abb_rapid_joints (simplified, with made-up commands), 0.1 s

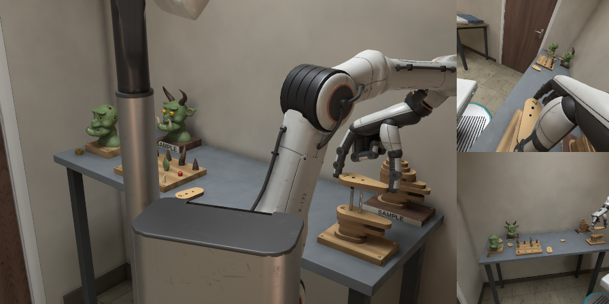R joints 34 13 86 -11 128 -140, 470 -136 1044, -24 10 -96, 38 92 0, 84, tips 21 -6 177, 21 135 179, 9 64 89, -15 61 79, -31 60 72. Torso joints 384. Base. Camera -666 -186 1513, 89 30 -35, 32 -95 -1
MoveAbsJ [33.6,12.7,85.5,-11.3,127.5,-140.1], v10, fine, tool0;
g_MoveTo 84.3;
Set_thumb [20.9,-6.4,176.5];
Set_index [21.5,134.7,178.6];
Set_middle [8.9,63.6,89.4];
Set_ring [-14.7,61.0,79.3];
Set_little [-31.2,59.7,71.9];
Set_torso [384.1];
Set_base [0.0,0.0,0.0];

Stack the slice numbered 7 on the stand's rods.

MoveAbsJ [33.6,12.7,86.8,-10.3,125.7,-139.7], v60, fine, tool0;
g_MoveTo 69.0;
Set_thumb [20.9,5.6,178.4];
Set_index [22.2,123.2,179.5];
Set_middle [8.9,63.7,89.4];
Set_ring [-15.1,61.5,78.9];
Set_little [-30.3,59.3,72.3];
Set_base [0.0,0.2,0.0];
